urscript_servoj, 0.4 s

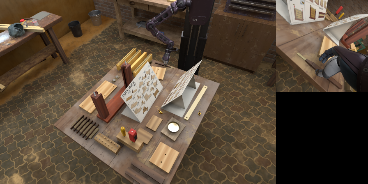R joints 41 59 -120 117 -19 -70 127, 272 -235 30, 0 0 -100, 97 -25 0, 28, tips 12 19 105, 20 60 105, 5 59 105, -9 34 56, -18 33 50. Torso joints 810. Base. Camera 1635 -95 1232, -60 -22 -77, -24 97 -8
servoj([0.7165, 1.0248, -2.0864, 2.0463, -0.3254, -1.2288, 2.2123])
rq_move(167)
set_thumb([0.012, 0.019, 0.105])
set_index([0.020, 0.060, 0.105])
set_middle([0.005, 0.059, 0.105])
set_ring([-0.009, 0.034, 0.056])
set_little([-0.018, 0.033, 0.050])
set_torso([0.810])
set_base([0.000, 0.000, 0.0000])

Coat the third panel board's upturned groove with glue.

servoj([0.6724, 0.9774, -2.0722, 1.9488, -0.3461, -1.1934, 2.2493])
set_thumb([0.012, 0.019, 0.104])
set_middle([0.004, 0.059, 0.105])
set_ring([-0.009, 0.034, 0.055])
